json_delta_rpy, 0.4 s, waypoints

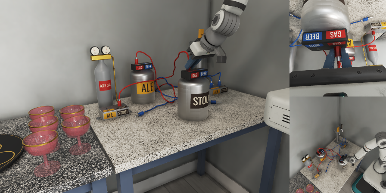R 468 255 232, 70 11 -70, -15 99 1, 15. Camera -240 733 375, 89 -34 -31, -37 -93 -4

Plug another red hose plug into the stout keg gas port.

{"arm": {"position": {"x": -0.6, "y": 0.7, "z": 2.7}, "rotation": {"roll": 0.1, "pitch": 0.1, "yaw": 0.1}, "grip": 0.29}}
